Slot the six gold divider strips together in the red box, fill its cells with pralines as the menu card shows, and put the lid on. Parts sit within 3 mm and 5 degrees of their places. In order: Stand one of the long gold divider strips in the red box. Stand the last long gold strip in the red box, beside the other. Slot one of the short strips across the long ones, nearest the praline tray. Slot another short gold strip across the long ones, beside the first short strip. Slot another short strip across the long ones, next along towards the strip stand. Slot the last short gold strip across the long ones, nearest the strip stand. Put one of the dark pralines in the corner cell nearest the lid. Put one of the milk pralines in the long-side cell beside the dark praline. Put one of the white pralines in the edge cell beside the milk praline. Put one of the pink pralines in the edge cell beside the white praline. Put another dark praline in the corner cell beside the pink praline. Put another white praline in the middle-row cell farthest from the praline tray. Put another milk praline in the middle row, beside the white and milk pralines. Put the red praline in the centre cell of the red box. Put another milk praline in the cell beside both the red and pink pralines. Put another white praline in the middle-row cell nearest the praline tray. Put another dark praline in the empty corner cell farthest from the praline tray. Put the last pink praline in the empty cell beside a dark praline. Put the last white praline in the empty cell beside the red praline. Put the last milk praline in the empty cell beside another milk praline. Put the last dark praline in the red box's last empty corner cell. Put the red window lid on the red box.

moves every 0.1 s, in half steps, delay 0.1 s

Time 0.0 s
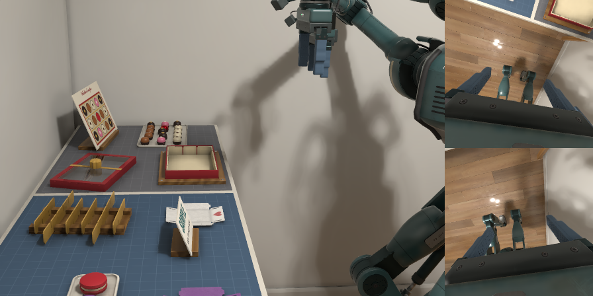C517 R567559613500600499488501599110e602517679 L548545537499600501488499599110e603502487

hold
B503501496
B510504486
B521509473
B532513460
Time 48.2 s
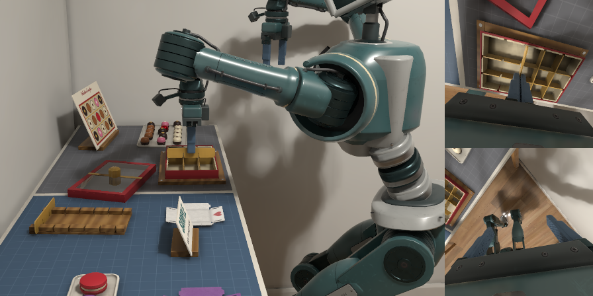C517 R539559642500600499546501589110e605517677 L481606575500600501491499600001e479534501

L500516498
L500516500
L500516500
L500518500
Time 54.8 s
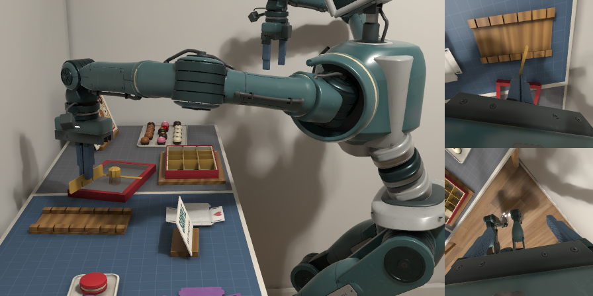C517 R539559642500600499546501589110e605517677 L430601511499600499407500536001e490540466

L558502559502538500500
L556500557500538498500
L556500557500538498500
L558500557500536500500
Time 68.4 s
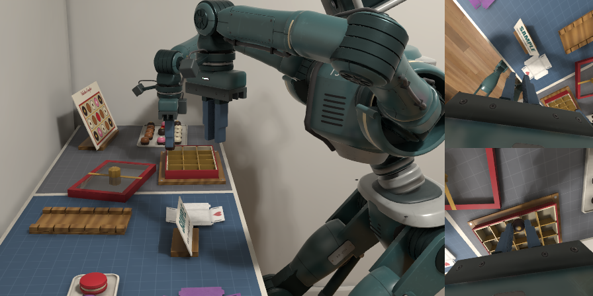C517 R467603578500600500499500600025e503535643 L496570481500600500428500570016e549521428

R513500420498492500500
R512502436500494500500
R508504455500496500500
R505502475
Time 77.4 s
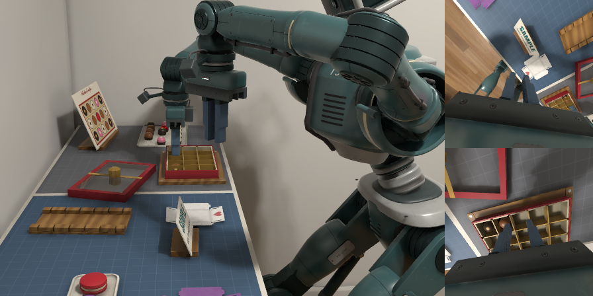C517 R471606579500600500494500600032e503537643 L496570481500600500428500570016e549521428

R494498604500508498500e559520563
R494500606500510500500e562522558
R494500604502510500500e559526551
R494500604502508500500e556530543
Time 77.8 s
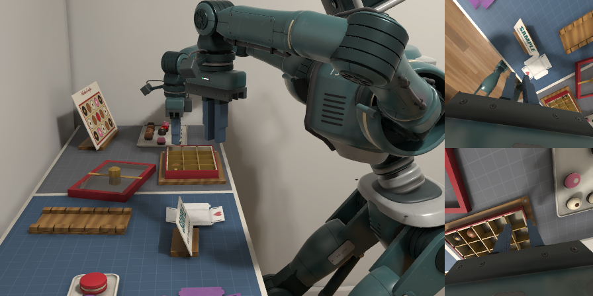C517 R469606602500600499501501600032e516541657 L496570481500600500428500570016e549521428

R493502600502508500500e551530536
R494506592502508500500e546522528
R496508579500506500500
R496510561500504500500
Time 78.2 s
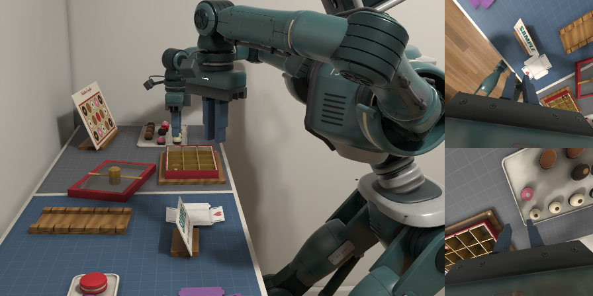C517 R467607622500600500507500600032e527547666 L496570482500600500428500570016e549521428

R498512545
R499508522502502500500
R499504506
hold
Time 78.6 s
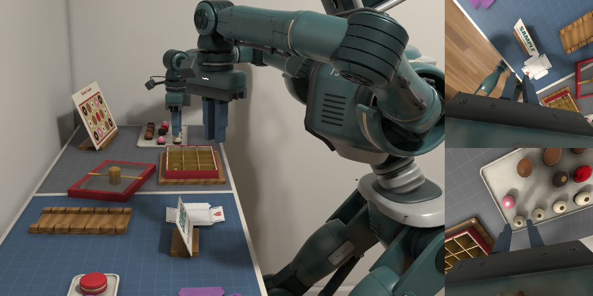C517 R467608630500600500509500600032e532550668 L496570482500600500428500570016e549521428

R500500500
R500502500
R500510500
R500522500
R500524500
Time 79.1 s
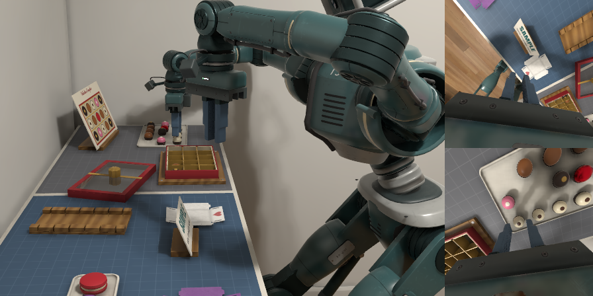C517 R467610630500600500509500600032e532550668 L496570481500600500428500570016e549521428

R500520500
hold
R502504500
hold
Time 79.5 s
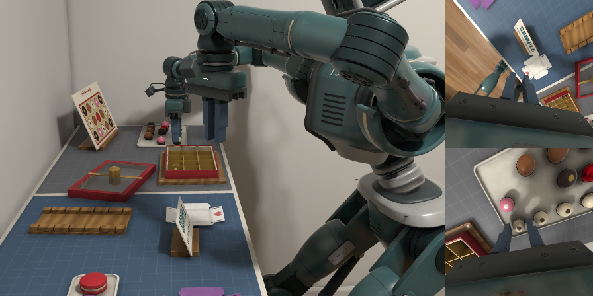C517 R467614630500600500509500600032e531550668 L496570481500600500428500570016e549521428

R500500500500500500497
R500500500500500500496
hold
R500500500500500500497
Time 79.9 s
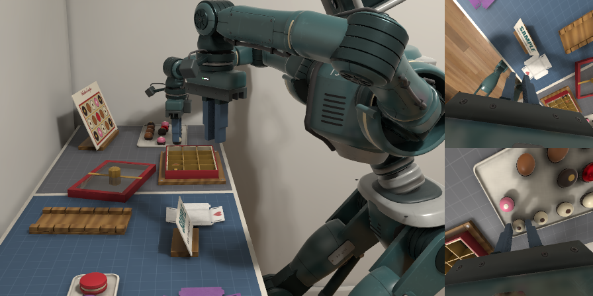C517 R467614630500600500509500600028e531551668 L496570481500600500428500570016e549521428

hold
hold
R500500500500500500497
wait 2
R500478488500498500500
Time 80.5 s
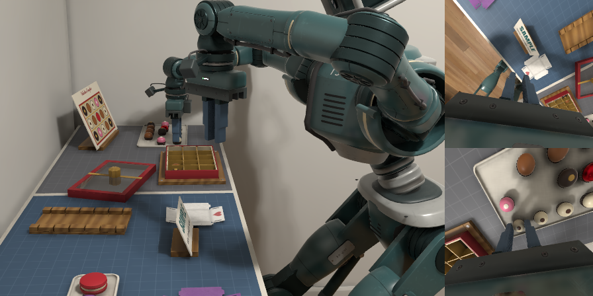C517 R467614630500600500509500600024e531551668 L496570481500600500428500570016e549521428

R500458472
R503454443500496500500
R503462419500492500500
R504472407500490500500e454468472
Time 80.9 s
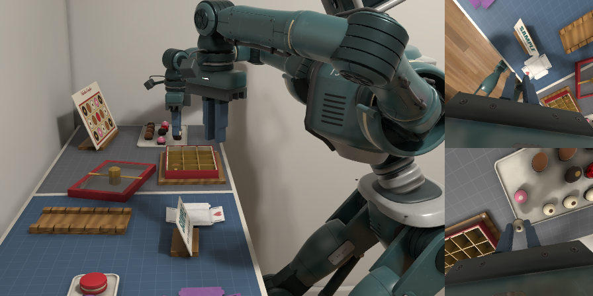C517 R467606621500600500506500600024e529548667 L496570482500600500428500570016e549521428

R505484402500490500500e451466468
R507492400498490500500e446468459
R507498400498490500500e446472455
R505502398500490500500e440474445
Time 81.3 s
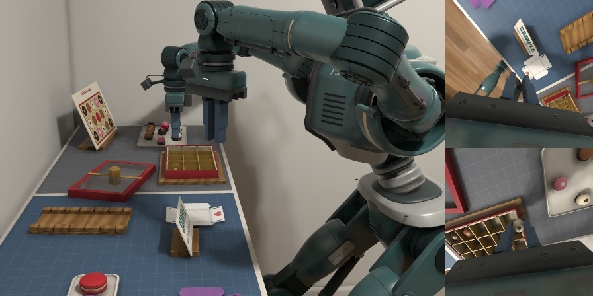C517 R469603600500600500498500600024e518541659 L496570481500600500428500570016e549521428

R505506402500490500500e444478445
R505512415498492500500e453484448
R503520431498494500500
R503530461
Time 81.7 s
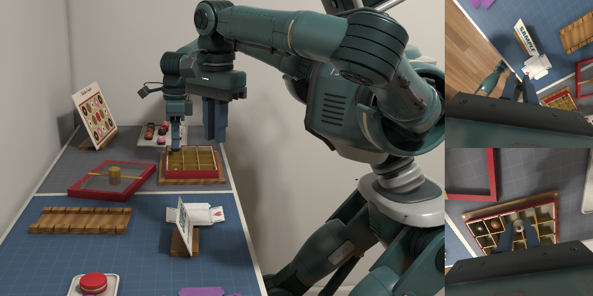C517 R471605580500600501492499600024e506536647 L496570481500600500428500570016e549521428

R500534488
R500524500
hold
hold
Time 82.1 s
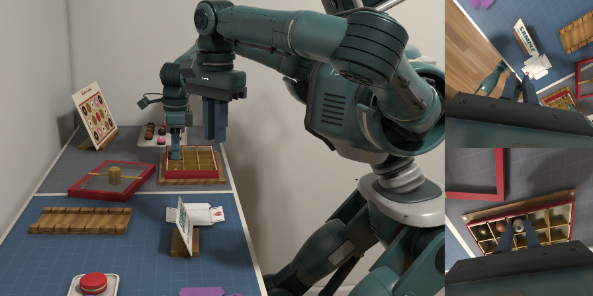C517 R471610577500600500491500600024e502538643 L496570482500600500428500570016e549521428

R500500500500500500508
hold
hold
hold
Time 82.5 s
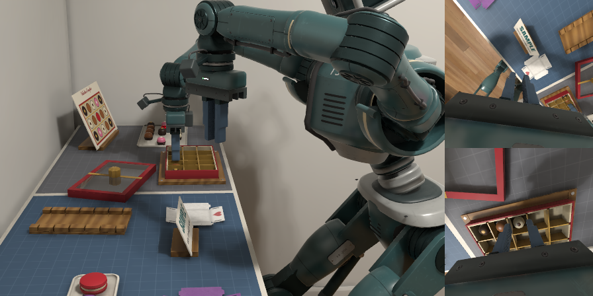C517 R471610577500600500491500600032e502538643 L496570481500600500428500570016e549521428

R499498504
R493486521500502500500
R487474542500504500500
R481478571500506500500
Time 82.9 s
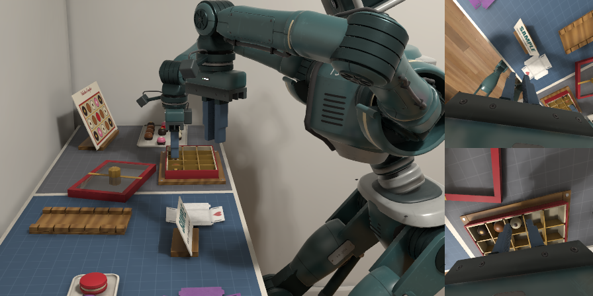C517 R470608580500600500492500600032e503538644 L496570481500600500428500570016e549521428

R474490592500508500500
R471498601500510500500e547516548
R471498603502512500500e544512541
R471500603502510500500e539514533
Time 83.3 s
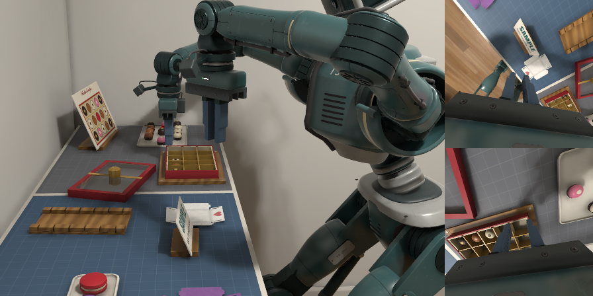C517 R464606600500600500499500600032e512541654 L496570482500600500428500570016e549521428

R473502602500510500500e534516528
R474504592500510500500
R478506578502508500500
R482512561502506500500
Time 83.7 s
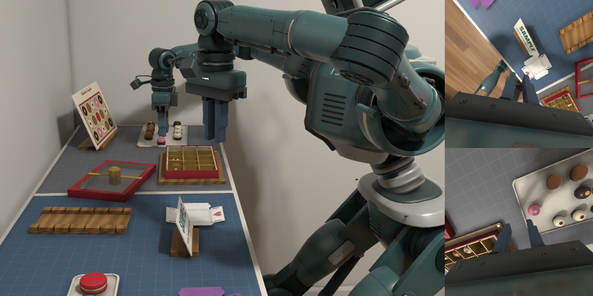C517 R457606621500600500506500600032e520544661 L496570482500600500428500570016e549521428

R488512544
R493508525
hold
hold
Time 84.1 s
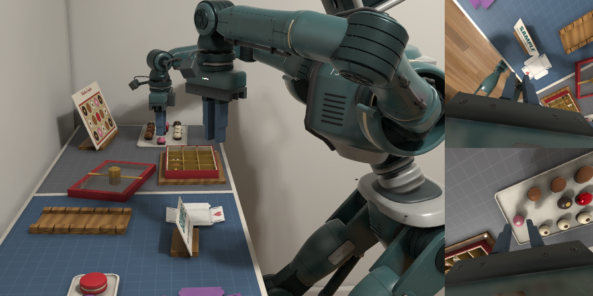C517 R455608629500600500508500600032e522546662 L496570482500600500428500570016e549521428

hold
R500512498
R500524498
R500526500
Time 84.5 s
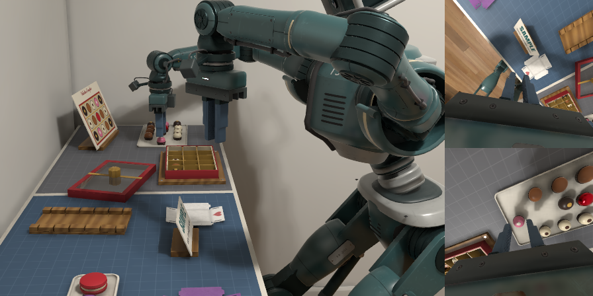C517 R455610629500600500508500600032e522546662 L496570481500600500428500570016e549521428

R500520500
R500512500
hold
R500500500
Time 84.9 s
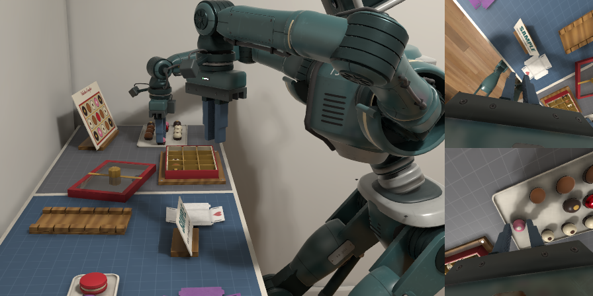C517 R455614629500600500508500600032e521547662 L496570481500600500428500570016e549521428

R500500500500500500497
hold
R500500500500500500497
hold
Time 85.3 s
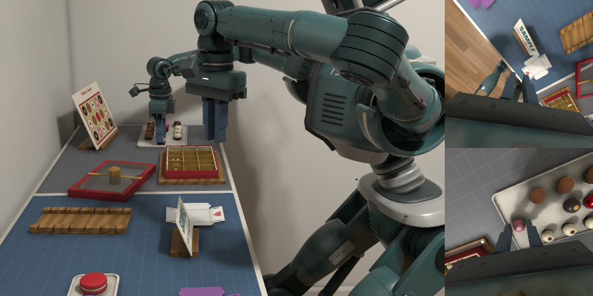C517 R455614629500600500508500600026e521547662 L496570481500600500428500570016e549521428

R500500500500500500497
hold
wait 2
R504478487
R510456470500498500500
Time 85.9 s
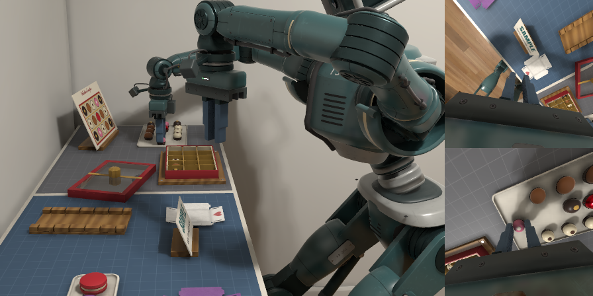C517 R455613628500600500508500600025e521547662 L496570482500600500428500570016e549521428

R517452445500494500500
R524462422500490500500e486478488
R528472409500488500500e480476483
R531484403500488500500e473480477
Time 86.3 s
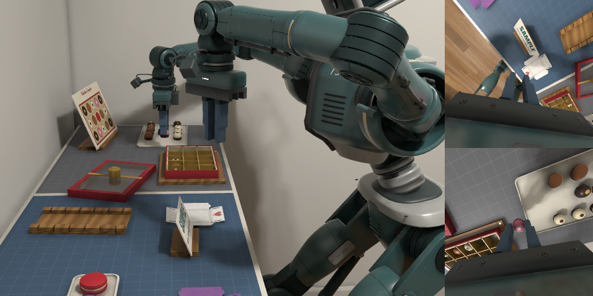C517 R460604615499600500503500600025e520544661 L496570482500600500428500570016e549521428

R533496403498488500500e468480472
R532504405498488500500
R529512413500490498500
R523522428500492498500
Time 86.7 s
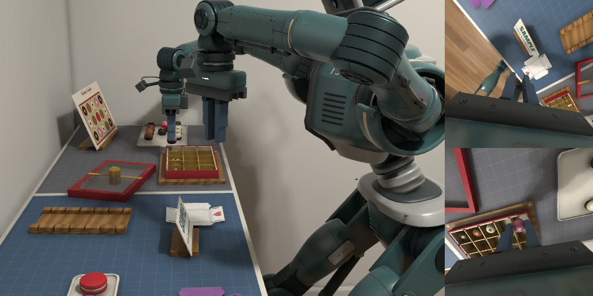C517 R467603594500600500494500600025e513539655 L496570481500600500428500570016e549521428

R513530460
R504534487
R500524500
hold
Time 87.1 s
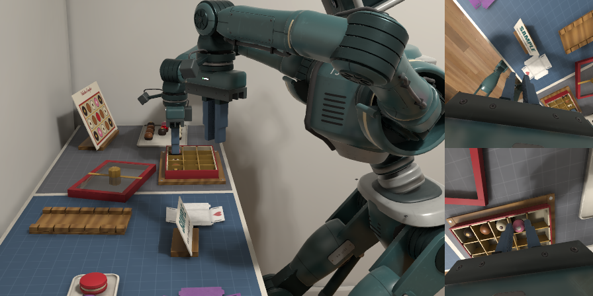C517 R470610587500600500491500600025e508540650 L496570482500600500428500570016e549521428

hold
R500500500500500500507
hold
hold
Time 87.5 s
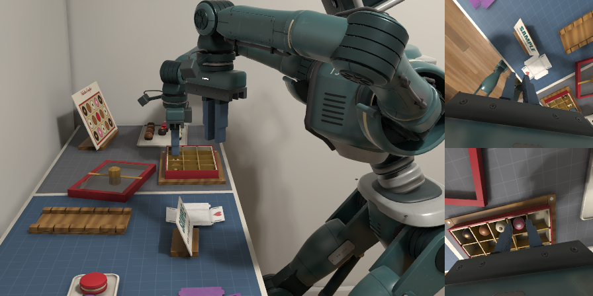C517 R470610587500600500491500600031e508540650 L496570481500600500428500570016e549521428

hold
R501498504
R495486521500508500500
R487474542500516500500
R478478565500526500500
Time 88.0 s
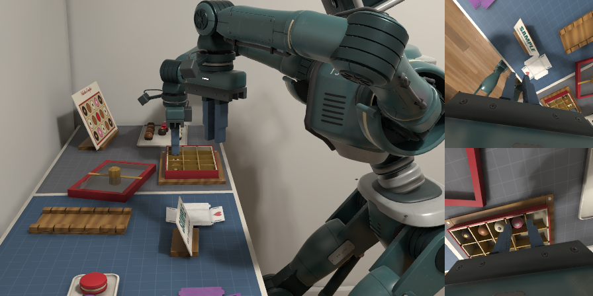C517 R469609589500600500493500600032e509540651 L496570481500600500428500570016e549521428

R475490584500534500500e539504533
R473498586500538500500
R475498582500538502500
R478500580502538500500
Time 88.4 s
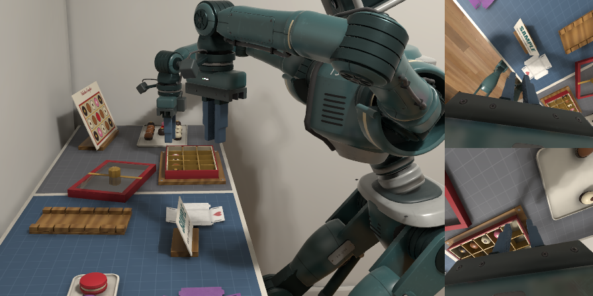C517 R464606605500600500517500599032e516541658 L496570481500600500428500570016e549521428

R478500578502538500500
R478500574500536500500
R477500572500536500500
R477500572502536500500
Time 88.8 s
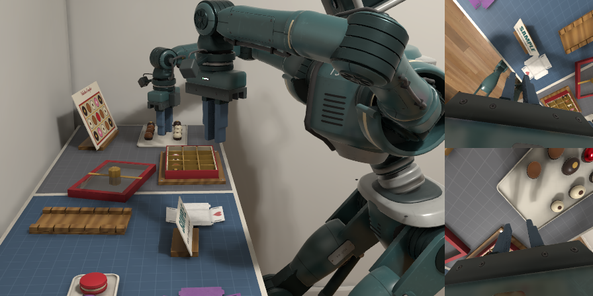C517 R458606622500600500544500590032e522545662 L496570481500600500428500570016e549521428

R477500572502538502500
R479500571500538502500
R480500573500536500500
R478500574500536500500e496492497
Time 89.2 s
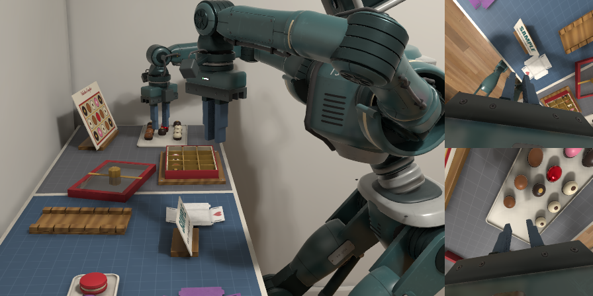C517 R453606638500600500568500573032e524546663 L496570481500600500428500570016e549521428

R476500574502536500500
R476500578502536502500
R476504580500536500500
R476506578500536500500
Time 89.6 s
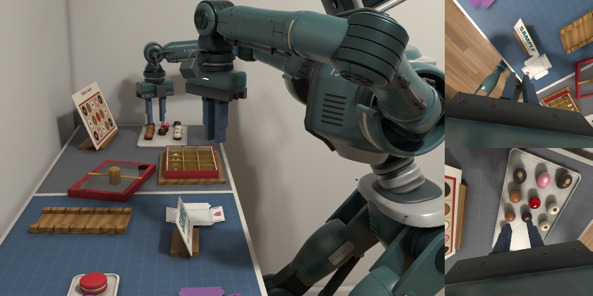C517 R447606654500600500586500552032e522545662 L496570481500600500428500570016e549521428

R478508574502532502500
R482512561502524502500
R486514544500516500500
R491508523500510500500
